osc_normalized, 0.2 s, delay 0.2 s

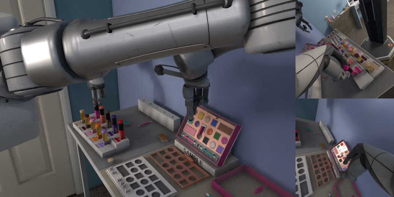R 524 -259 250, 0 0 -100, 92 39 -1, 14, tips 15 30 134, 16 72 136, 7 47 80, -11 43 71. L 537 294 118, 0 0 -100, 37 93 0, 19, tips 16 -33 134, 26 -67 136, 7 -68 135, -11 -43 71. Camera -79 -683 614, 64 66 -39, 71 -71 -3

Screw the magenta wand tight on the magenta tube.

[0.000, 0.000, 0.000, 0.000, 0.000, 0.000, 0.74, 0.000, 0.000, 0.000, 0.000, 0.000, 0.000, 0.000, 0.000, 0.000, 0.000, 0.000, 0.000, -0.001, -0.002, 0.002, -0.001, 0.002, -0.167, 0.79, -0.003, 0.013, 0.001, -0.005, -0.023, 0.004, 0.000, 0.015, 0.000, 0.000, 0.000, 0.000]
